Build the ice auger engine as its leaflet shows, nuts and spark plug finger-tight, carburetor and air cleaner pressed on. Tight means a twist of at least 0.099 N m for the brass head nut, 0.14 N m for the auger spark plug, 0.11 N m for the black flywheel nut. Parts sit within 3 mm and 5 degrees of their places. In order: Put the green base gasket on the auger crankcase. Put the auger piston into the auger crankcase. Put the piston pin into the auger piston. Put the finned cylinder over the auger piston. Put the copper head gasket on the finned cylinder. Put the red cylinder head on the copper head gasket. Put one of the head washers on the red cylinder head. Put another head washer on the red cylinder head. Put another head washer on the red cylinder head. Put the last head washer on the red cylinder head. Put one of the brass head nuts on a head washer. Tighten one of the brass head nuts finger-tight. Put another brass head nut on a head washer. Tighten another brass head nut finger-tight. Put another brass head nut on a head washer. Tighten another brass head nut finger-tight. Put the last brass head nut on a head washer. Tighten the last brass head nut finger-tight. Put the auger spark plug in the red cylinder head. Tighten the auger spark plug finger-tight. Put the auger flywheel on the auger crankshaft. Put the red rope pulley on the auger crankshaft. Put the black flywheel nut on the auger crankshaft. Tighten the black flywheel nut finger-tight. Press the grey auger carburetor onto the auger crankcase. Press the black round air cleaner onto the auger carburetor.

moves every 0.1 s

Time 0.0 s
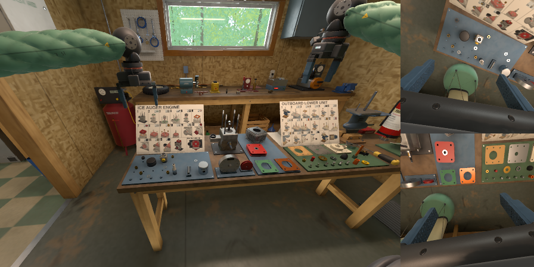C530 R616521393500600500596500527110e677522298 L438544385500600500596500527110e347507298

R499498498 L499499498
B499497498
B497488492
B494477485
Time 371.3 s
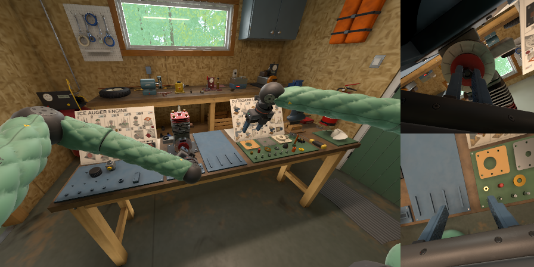C530 R564582402491594533597500526070e673539313 L476613404474513596436423493017e382542335

L501498500485509555500
L501498500485509554500
L501498499486509553500
L501498499488507543500
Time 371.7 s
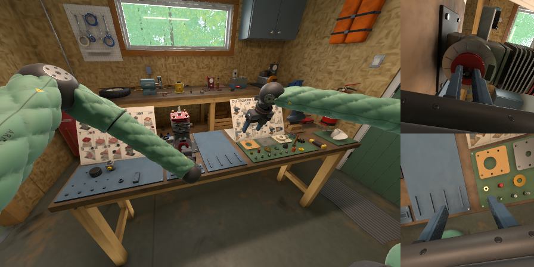C530 R564582402491594533597500526070e673539313 L475613404474513596509402516017e402515336

L501498499491505531510
L501499499495503517509
hold
L500498499
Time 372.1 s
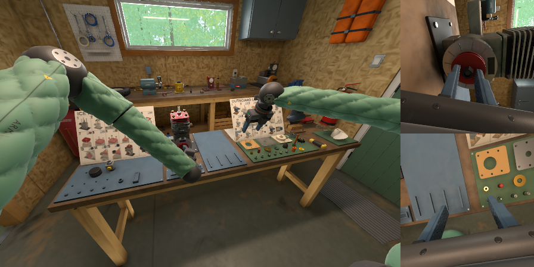C530 R564582402491594533597500526070e673539313 L475613404474514596530407522026e411507336

L500498499501500496500
L500498499506498478500
L500499499511494458500
L498500499514492447500
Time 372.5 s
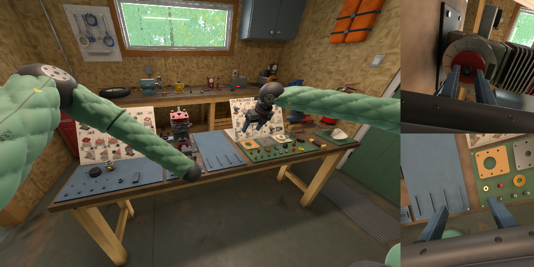C530 R564582402491594533597500526070e673539313 L476613404474515596489401512026e401515336

L498499499515492445500
L499499499515492445500
L500498498515492446500e462568494
L500498498516492446500
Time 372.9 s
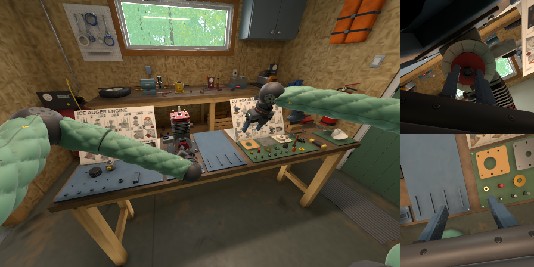C530 R564582402491594533597500526070e673539312 L476612404474515595427433491026e381543334

L499499499516492447500
L499500499515493446500e478568487
L499499499515493446500
L500499499515492446500
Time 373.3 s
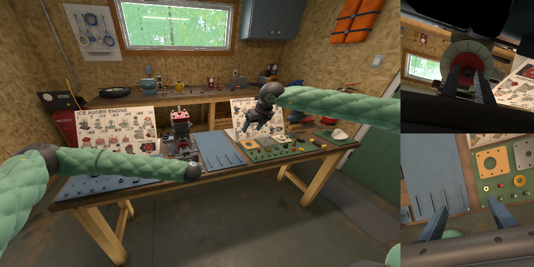C530 R564582402491594533597500526070e673539312 L476612404474515596406518472026e371570328

L499500499516492445500e493572481
L500499499516492446500
L499499499515492447500e501564479
L499499498512494457500
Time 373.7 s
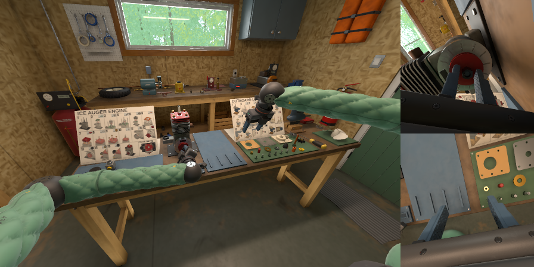C530 R564582402491594533597500526070e673539312 L476613404474514595450583474026e368599320

L500498498509495469500
L500499499505497483500
L500499499502499494500
L499498499501500499500
